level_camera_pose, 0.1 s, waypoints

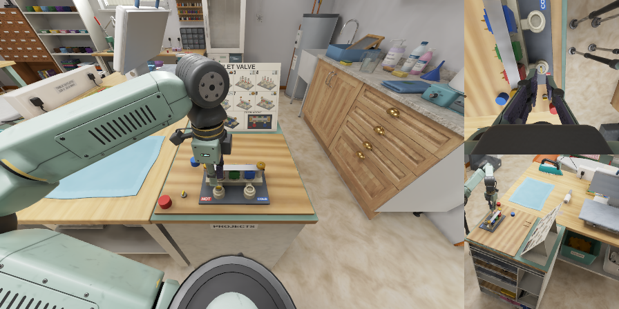R -48 328 264, 0 100 0, -11 0 -99, 16. Base. Head 0 43. Camera 434, 0 68 73, 100 0 0
R488582316500600500489500401016 B500500500 E500500

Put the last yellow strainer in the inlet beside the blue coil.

R478578316500600500438500422024
